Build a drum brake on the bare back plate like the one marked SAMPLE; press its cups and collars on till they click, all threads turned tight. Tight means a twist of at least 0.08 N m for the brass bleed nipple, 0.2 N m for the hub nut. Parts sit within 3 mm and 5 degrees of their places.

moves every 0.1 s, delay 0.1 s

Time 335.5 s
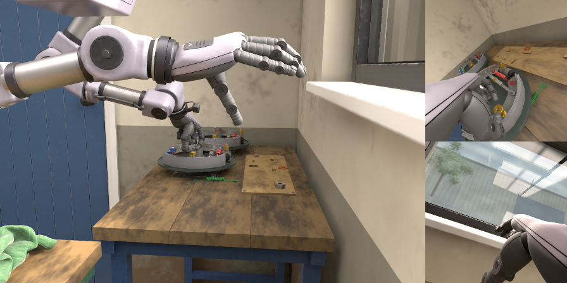C511 R520510393572567518569432476096t515488623i526605624m505606625r484606622l460602603e390506403 L485566549500600499460499408011t515472609i522436609m505456574r489460565l473462559e395502519

L500501500500500500500
hold
L500500501
hold
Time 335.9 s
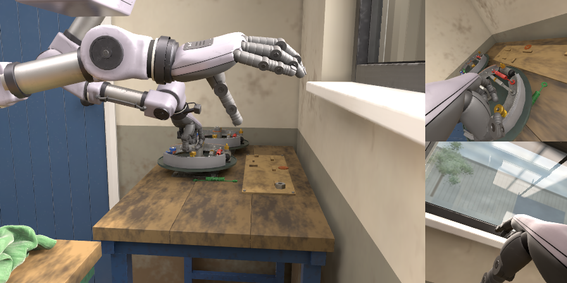C511 R520510393572567519569432476096t515488623i526605624m505606625r484606622l460602603e390506403 L485566549500600500460500408011t515472609i522436609m505456574r489460566l473462559e395502519

Lt500497500i500503500
Lt500495500i499505500
hold
Lt500497500i499504500
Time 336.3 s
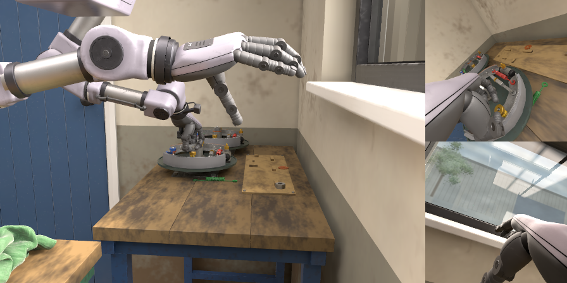C511 R520510393572567519569432476096t515488623i526605624m505606625r484606622l460602603e390506403 L485566549500600500460500408006t515468609i522440610m505456574r489460566l473462559e395502520

Lt500498500i500502500
Lt501500499i500502499
L500501500t501491496i499510495m500500498r500500498l500500499
L500502500t500499500i500500501m500500501r500500501l500500501
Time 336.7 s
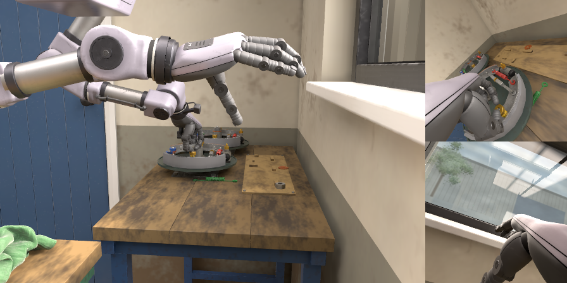C511 R520510393572567519569432476096t515488623i526605624m505606625r484606622l460602603e390506403 L485566549500600500460500408001t516466608i522443609m505456574r489460566l473462559e395502520

Li500497502m500500501r500500501l500500501
L500501500r500500501
L500501500
hold
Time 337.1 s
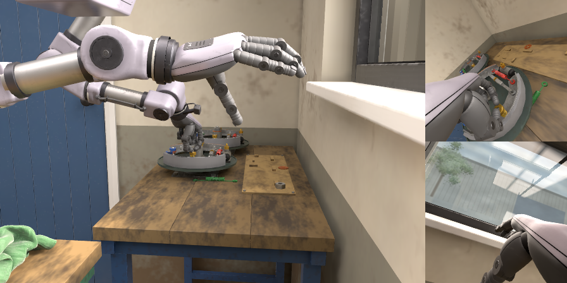C511 R520510393572567519569432476096t515488623i526605624m505606625r484606622l460602603e390506403 L485567549500600500460500408000t515465608i522443610m505456574r489460566l473462560e395502520

hold
L500502499
L499504498
L497508497
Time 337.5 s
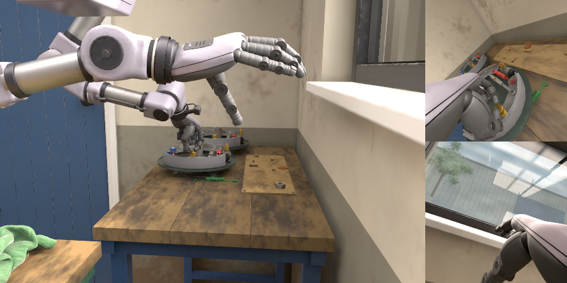C511 R520510393572567519569432476096t515488623i526605624m505606625r484606622l460602603e390506403 L485567549500600500460500408000t515465608i522442609m505456574r489460566l473462560e395502519

L495514496
L493517496i500500501
L492519495t500501503
Lt501497501i500503500m500500499r500500499l500500499
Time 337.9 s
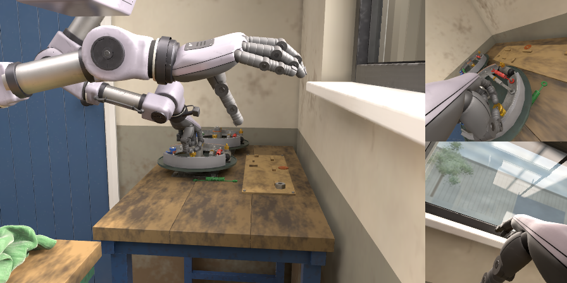C511 R520510394572567519569432475096t515488623i526605624m505606625r484606622l460602603e390506403 L485568549502600501459502409001t516464605i522441607m505456574r489460566l473462560e394501519

L493517496t502489497i499511496m500500497r500500497l500500497
Lt503480492i498519490
Lt504475488i498524486m500500497r500500497l500500497
L494514496t503483493i499518491m500500497r500500497
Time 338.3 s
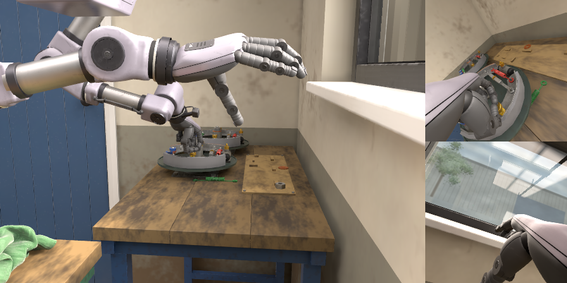C511 R520510394572567519569432475096t515488623i526605624m505606625r484606622l460602603e390506403 L485569549502600501459501409000t517456601i522446603m505456571r489460563l473462557e394501519

Lt502487497i499514495m500500497r500500497l500500498
Lm500500497r500500497l500500498
L499502498499500501500t502491498i499512496r500500499
L500503499499500502500t500504504i500499502m500500502r500500502l500500501
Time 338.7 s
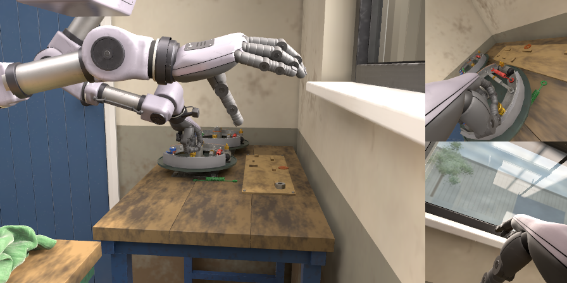C511 R520510394572567519569432476096t515488623i526605624m505606625r484606622l460602603e390506403 L485568549502600500460501409000t517456603i522446605m505456567r489460560l473462554e394501519

L505498501500499502500t499520505i501484504m500500506r500500505l500500504
L511488504500497502500t499527505i502478504m500500506r500500506l500500505
L526482510500496501500t499524503i502481503m500500504
L545484518499494500500t500511501i501492501
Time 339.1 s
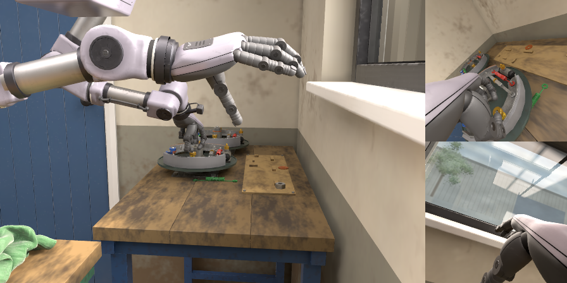C511 R520510393572567518569432476096t515488623i526605624m505606625r484606622l460602603e390506403 L488565550500600500462500407020t516477608i523428609m505456573r489460565l473462559e397503520

L560491524500493501500t500503500
L565495526500494501500
L566499525500495501500
L564502525500495500500
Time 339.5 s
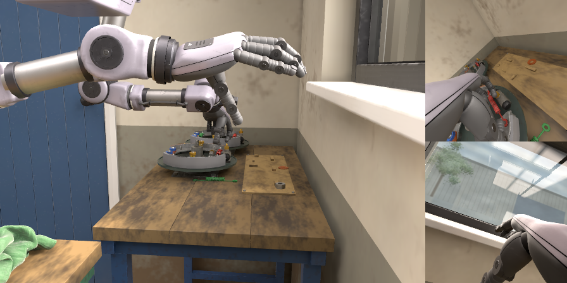C511 R520510393572567519569432476096t515488623i526605624m505606625r484606622l460602603e390506403 L512562559499600499470499405028t516483608i524424610m505456574r489460566l473462559e419514533

L564504525500495500500
L563505525500495500500
L565508525500494500500
L563512524500494500500
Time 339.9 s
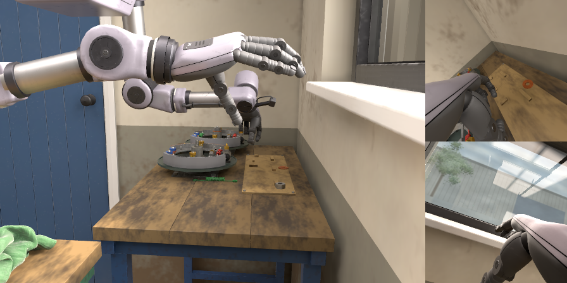C511 R520510393572567518569432476096t515488623i526605624m505606625r484606622l460602603e390506403 L541564571498600499479498402028t516483608i524424610m505456574r489460566l473462559e455517542

L558518522500494500500
L549525519500494500500
L532523512501495500500
L513513504
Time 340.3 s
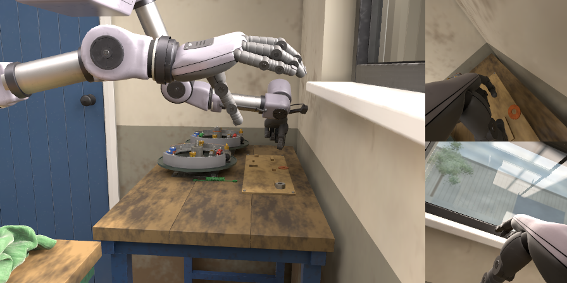C511 R520510393572567518569432476096t515488623i526605624m505606625r484606622l460602603e390506403 L562572579497600498487498401028t516483608i524424610m505456574r489460566l473462559e480512540

hold
L498502499500500499500
hold
hold
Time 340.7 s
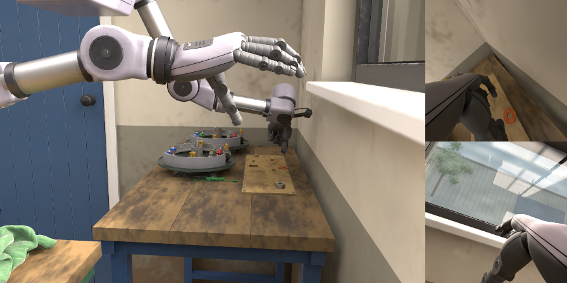C511 R520510393572567519569432476096t515488623i526605624m505606625r484606622l460602603e390506403 L562573579498600498488498401028t516483608i524424610m505456574r489460566l473462559e480512540

L500522499501500499500
L499541499502500498500
L498541498
L499526499
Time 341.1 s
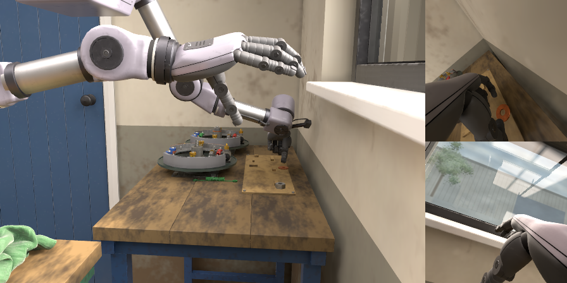C511 R520510393572567518569432476096t515488623i526605624m505606625r484606622l460602603e390506403 L562585579499600500488500401028t516483608i524424610m505456574r489460566l473462559e483511537

L501512500
hold
hold
Lt500497500i500501500
Lt500493500i500504500
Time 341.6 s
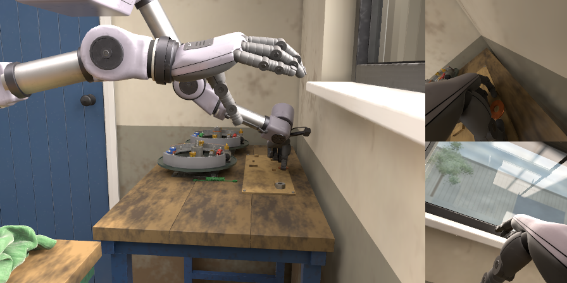C511 R520510393572567519569432476096t515488623i526605624m505606625r484606622l460602603e390506403 L563588579500600500488500401028t515483608i524424609m505456574r489460566l473462559e485511536

hold
Li500504501
Li500504501
Li500504501
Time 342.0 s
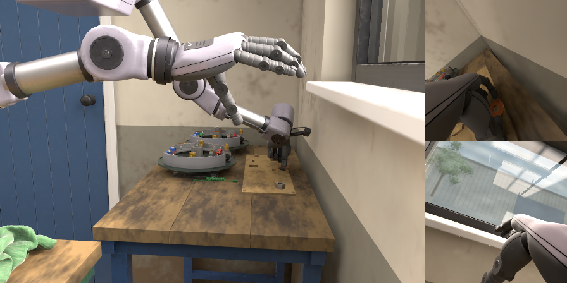C511 R520510393572567519569432476096t515488623i526605624m505606625r484606622l460602603e390506403 L563588579500600500488500401019t516477608i523429609m505456574r489460566l473462559e485511536

Lt500499500i500505500
Lt500498500i500505500
Lt500501500i500501500
Lt501498499i500502499m500500498r500500498l500500499
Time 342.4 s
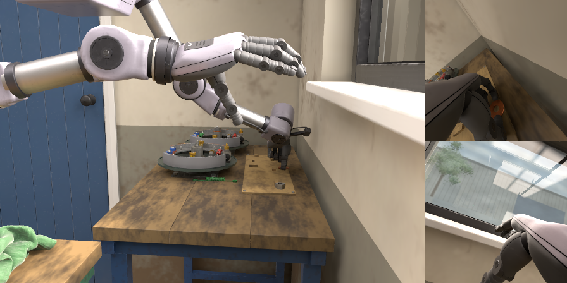C511 R520510393572567519569432476096t515488623i526605624m505606625r484606622l460602603e390506403 L563588579500600500488500401018t515477608i523432609m505456574r489460566l473462559e485511536

L498500499t501497499i500503499m500500497r500500497l500500497
L498488499t501496499i500504499m500500497r500500497
L495474500t500496499m500500497r500500497l500500498
L485462500t500495499i500505498m500500497r500500497l500500498
L472458498m500500497r500500497l500500498
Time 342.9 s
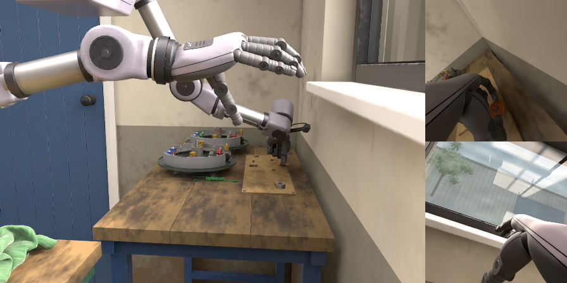C511 R520510393572567519569432476096t515488623i526605624m505606625r484606622l460602603e390506403 L561581579500600500488500401017t515476608i523432609m505456570r489460562l473462556e477513539

L458461496m500500497r500500497l500500498
L450467496
L445474495m500500497r500499497l500499498
L443479495
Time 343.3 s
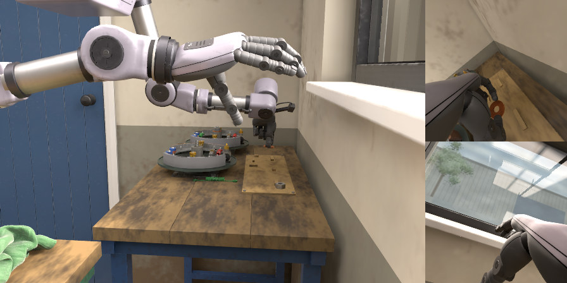C511 R520510393572567519569432476096t515488623i526605624m505606625r484606622l460602603e390506403 L547567578501600500488500401017t515476608i523433609m505456567r489460559l473462554e461516544

L440482495m500500497l500499498
L440486495m500499498r500499499
L440489495
L440492495m500499499r500498499l500499499
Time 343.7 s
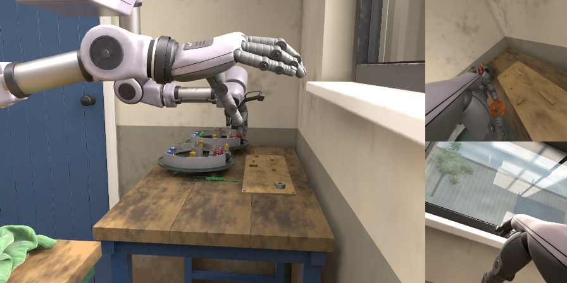C511 R520510393572567519569432476096t515488623i526605624m505606625r484606622l460602603e390506403 L519558575501600500488500401017t515476608i523433609m505456563r488458556l473461552e431512553

L439495495
L441499495
L449508496
L462514497499500501500
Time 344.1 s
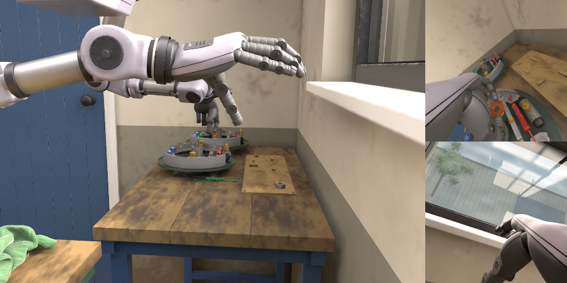C511 R520510393572567519569432476096t515488623i526605624m505606625r484606622l460602603e390506403 L495557573500600500488500401017t515476608i523433609m505455563r488457556l472460551e408502556

L479511498
hold
L500501500
hold
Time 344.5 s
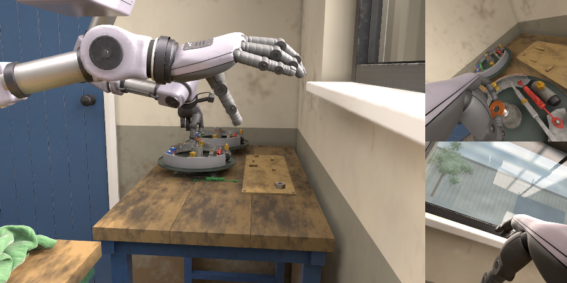C511 R520510393572567519569432476096t515488623i526605624m505606625r484606622l460602603e390506403 L487560572500600500488500401017t515476608i523433609m505455563r488457556l472460551e403499555

hold
L502501500
L504502500500500499500
L504504500
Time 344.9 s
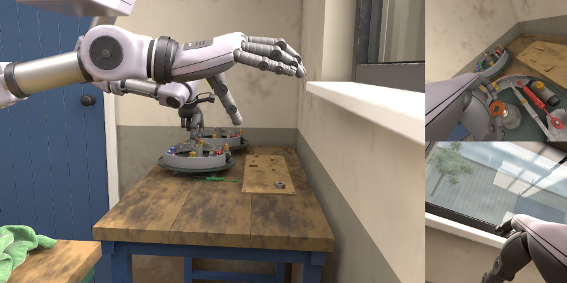C511 R520510393572567519569432476096t515488623i526605624m505606625r484606622l460602603e390506403 L488561572500600499488499401017t515476608i523433609m505455563r488457556l472460551e404500555

L501505500
L500506500
L500506500
L500506500
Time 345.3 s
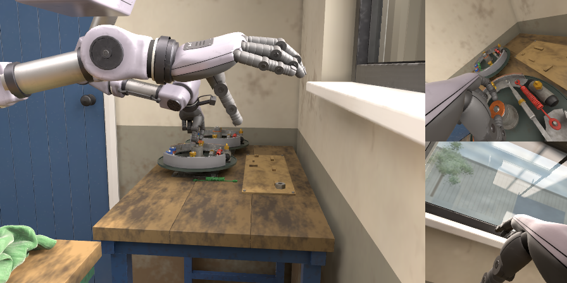C511 R520510393572567519569432476096t515488623i526605624m505606625r484606622l460602603e390506403 L488563572500600499488500401017t515476608i523433609m505455563r488457556l472460551e404501553

L500505500
L500505500
L501506500
L500506500
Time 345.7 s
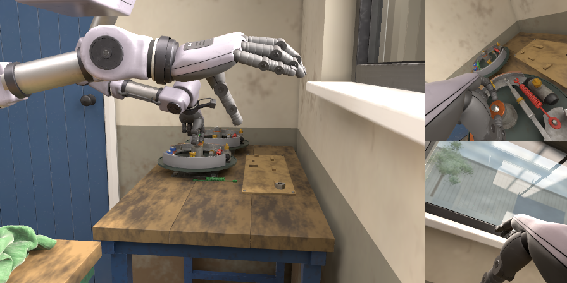C511 R520510393572567519569432476096t515488623i526605624m505606625r484606622l460602603e390506403 L488566572500600500488500401017t515476608i523433609m505455563r488457556l472460551e404501552

L500505500
L500503500
hold
hold
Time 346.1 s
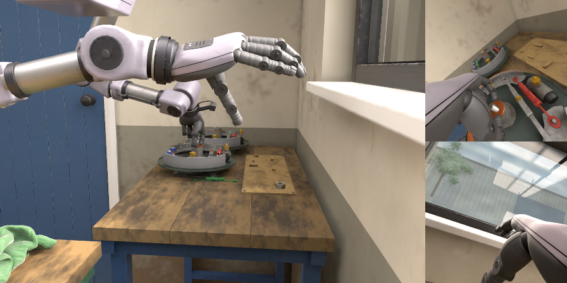C511 R520510393572567519569432476096t515488623i526605624m505606625r484606622l460602603e390506403 L488567572500600499488500401017t515476608i523433609m505455563r488457556l472460551e404502552

Lt501497499i500503499
Lt501500500i500501500
Lt500501500i500499500
hold
Lt499502500i500498500
Lt500504500i500495500m500501504r500502504l500501503
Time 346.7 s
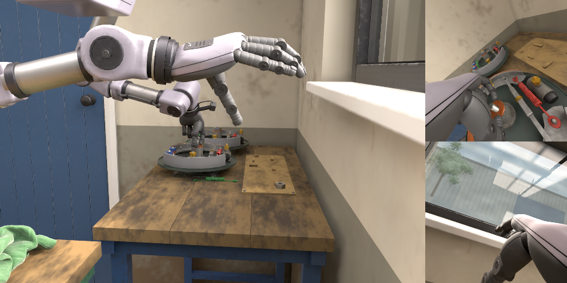C511 R520510393572567519569432476096t515488623i526605624m505606625r484606622l460602603e390506403 L488567572500600499488500401019t515477608i523431609m505455563r488457556l472460551e404502552

Lt501505500i501494500m500502507r500503506l501502505
Lm500502508r500503507l501502506
Lm500500506r500501506l500501505
Li500499500m500499504
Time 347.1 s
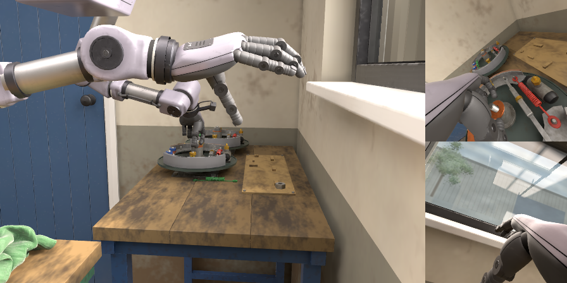C511 R520510393572567519569432476096t515488623i526605624m505606625r484606622l460602603e390506403 L488567572500600499488500401026t516482608i523426609m505457571r489460564l473462557e404502552

Lm500499503l500500502
Lm500500502r500500501
L503494498500501500500
L507482495499503500500
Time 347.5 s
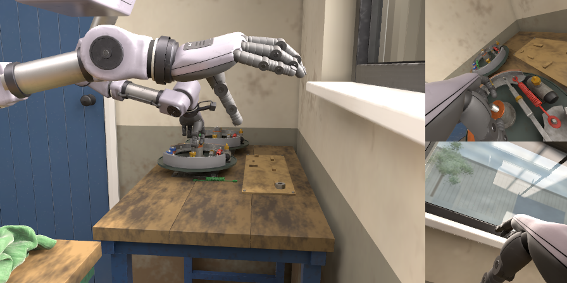C511 R520510393572567519569432476096t515488623i526605624m505606625r484606622l460602603e390506403 L488566572500600499487500401027t516482608i523425609m505457574r489460566l473462559e404502552

L520477486498509502500
L536483473496517503500
L550492463494523503500
L554497459494526503500
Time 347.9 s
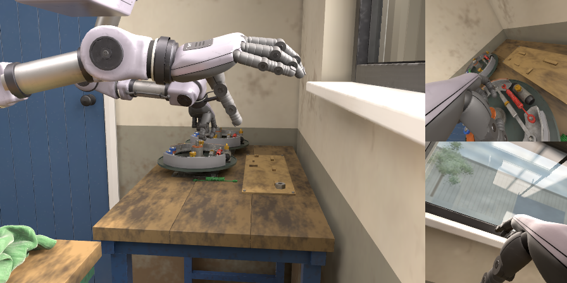C511 R520510393572567518569432476096t515488623i526605624m505606625r484606622l460602603e390506403 L499559564497600496471495404027t516482608i523425609m505457574r489460566l473462559e409506548

L555500459496528502500
L554503458497528500500
L553505458498529498500
L552507460500529497500
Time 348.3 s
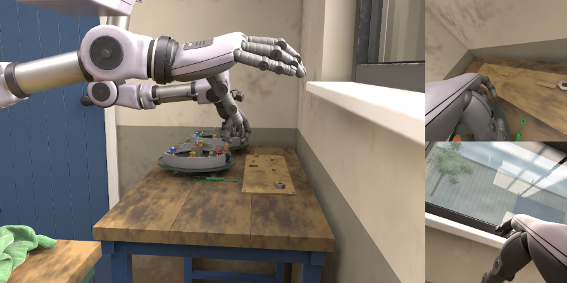C511 R520510393572567518569432476096t515488623i526605624m505606625r484606622l460602603e390506404 L524560545492599492433489427027t516482608i523425609m505457574r489460566l473462559e429518527

L552510460501529496500
L552514458502529495500
L546520463503526494500
L537528470503521494500
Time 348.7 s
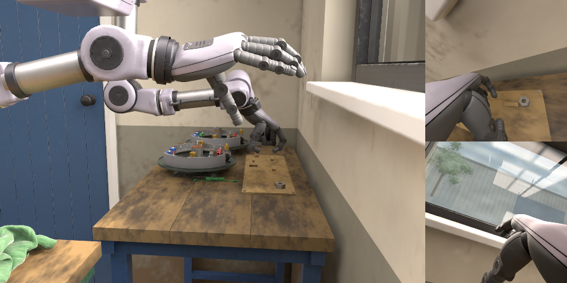C511 R520510393572567518569432476096t515488623i526605624m505606625r484606622l460602603e390506403 L545566528496600498409496459027t516482608i523425609m505457574r489460566l473462559e444520515

L522525481502514495500
L509514492
L501505499
hold
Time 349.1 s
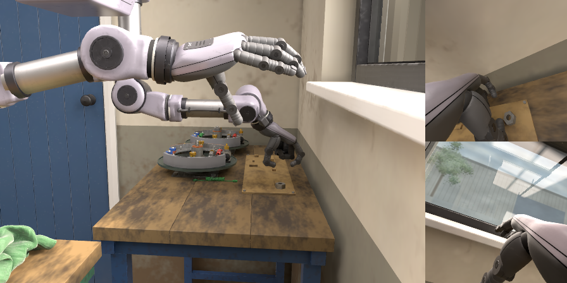C511 R520510393572567518569432476096t515488623i526605624m505606625r484606622l460602603e390506403 L552572523500600500404500471027t516482608i523425609m505457574r489460566l473462559e447520513

hold
hold
L497522501500498501500t500499500
L496541501500496501500
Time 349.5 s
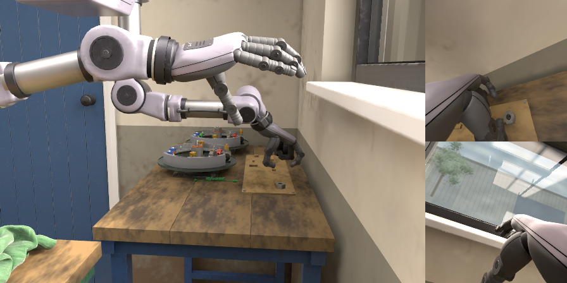C511 R520510393572567519569432476096t515488623i526605624m505606625r484606622l460602603e390506403 L552572523501600500405501470027t516482608i523425609m505457574r489460566l473462559e447520513

L496542500
L499527500
L500513500
hold
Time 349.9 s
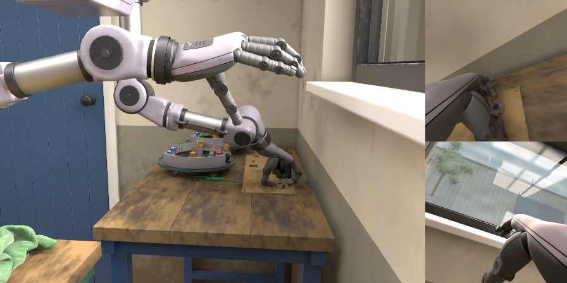C511 R520510393572567519569432476096t515488623i526605624m505606625r484606622l460602603e390506403 L550588524499600500406499467026t516482608i523425609m505457574r489460566l473462559e449520514

L500500500
hold
Lt500498500i500502500
L500500500t500495500i500505500
Lt500495500
Li500505500
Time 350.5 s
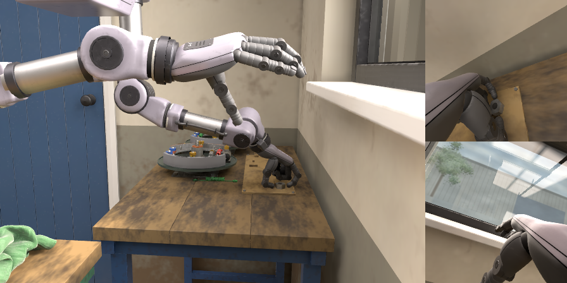C511 R520510393572567519569432476096t515488623i526605624m505606625r484606622l460602603e390506403 L550588524500600500406500467020t516478608i523429609m505457574r489460566l473462559e449520514

Li500505500
Lt500499500i500505500
Lt500498500i500505500
Lt500497500i500505500
